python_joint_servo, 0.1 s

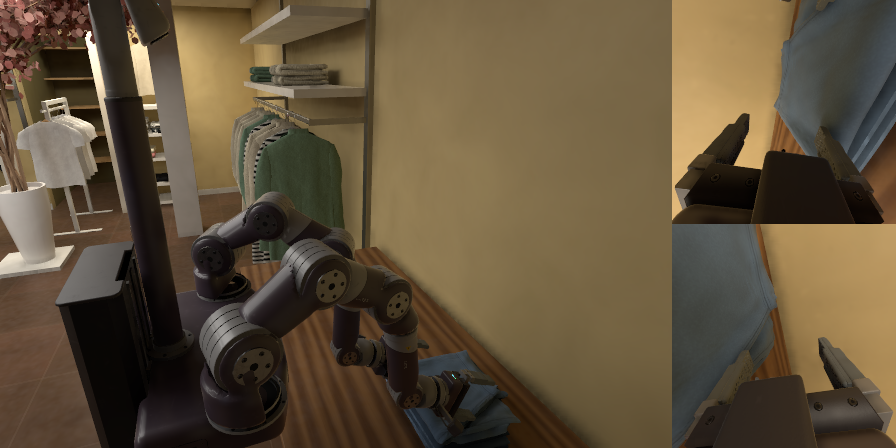R joints -11 57 52 63 14 -58 -92, 604 -127 136, 91 -3 -41, 41 -1 91, 94. L joints -27 56 50 75 25 -68 -89, 532 46 134, 91 -3 -40, -40 1 -92, 94. Torso joints 864. Base. Camera 30 -707 877, 32 88 -36, 94 -34 -1
right.servo_j([-0.199, 0.993, 0.904, 1.103, 0.245, -1.015, -1.607])
right.gripper.move(0.094)
left.servo_j([-0.476, 0.981, 0.881, 1.314, 0.442, -1.189, -1.554])
left.gripper.move(0.094)
torso.move(0.864)
base.move(0.000, 0.000, 0.000)

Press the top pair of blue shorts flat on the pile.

right.servo_j([-0.199, 1.069, 0.885, 1.047, 0.244, -1.020, -1.605])
left.servo_j([-0.472, 1.038, 0.874, 1.269, 0.429, -1.194, -1.552])
